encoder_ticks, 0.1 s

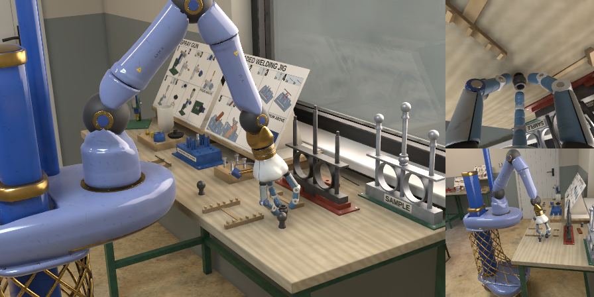R joints 27 35 6 127 -26 4 -14, 459 -148 30, 25 -7 -97, 92 31 22, 34, tips 0 -25 147, 21 12 147, -22 13 147. Torso joints 527. Base. Camera -398 -1481 710, 44 84 -31, 88 -47 -5
2354,2446,2120,3488,1749,2094,1888,34,0,-25,147,21,12,147,-22,13,147,527,0,0,2048

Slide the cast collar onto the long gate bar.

2342,2456,2107,3486,1749,2081,1891,34,0,-25,147,22,12,147,-21,12,146,527,0,0,2048
